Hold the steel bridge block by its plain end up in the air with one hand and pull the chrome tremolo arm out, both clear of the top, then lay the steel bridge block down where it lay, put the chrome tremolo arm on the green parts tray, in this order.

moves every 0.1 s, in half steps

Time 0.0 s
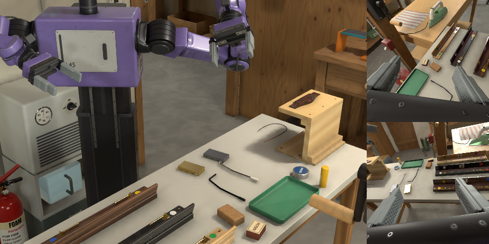C526 R419638592582531453449505414094e298604650 L535618586496548412410536524094e550652691

hold
R500494500 L500494500
R500480500e500480500 L500480500e500482500
R500462500e500462500 L500462500e500462500
R500446500e501446502 L500446500e502446499
R498440501e501440504 L498440501e502442496
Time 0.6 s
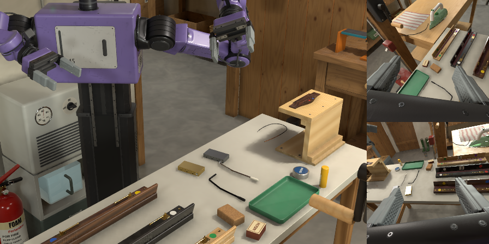C526 R419633592582531453449505414094e298599650 L535613586496548412410536524094e550647690

R498442501e500442503 L498442501e500444497
R500454500e497454497 L500454500e498452504
L500472500
L500488500
hold
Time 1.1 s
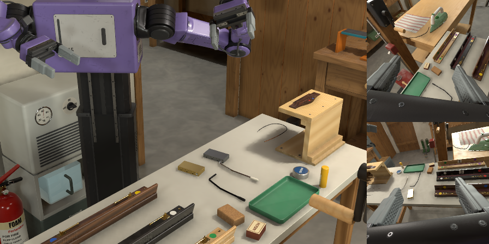C526 R419625592582531453449505414094e298591650 L535604586496548412410536524094e550638691

hold
L500502500
L500512503500496503500
L499528506500488503500
L499556508501478507500
L506580508500468510500
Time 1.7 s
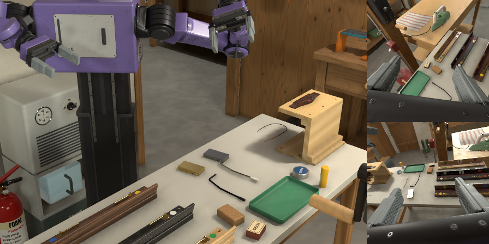C526 R419625592582531453449505414094e298591650 L535608586500548412408535519094e548641693

L522598495500462513500
L539608481501458514500
L546612471501456514500
L544614469501456514500
L533616474500456516500
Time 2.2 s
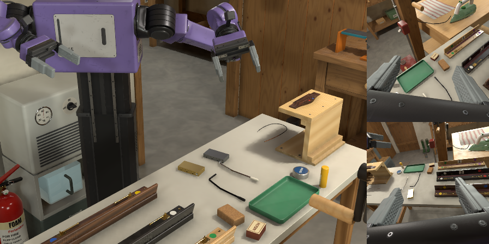C526 R419625592582531453449505414094e298591650 L542630583520549415404525491094e544646700

L522616480500456516500
R498498501 L507616487500454516500
L497614493501454514500
L486614501501454514500e506500479
L478616510501456514500
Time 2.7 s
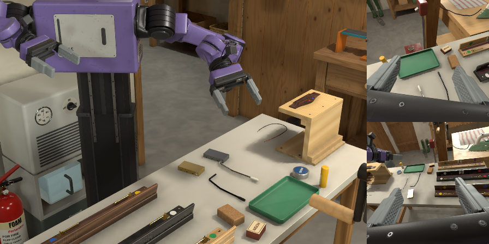C526 R419624592582531453449505414094e298591650 L543653580540553425409515461094e544647698

L469616522500456513500
L462614533500456513497
L458612547499456514500
L457610558500456516500
L457608571501458514500e505502478
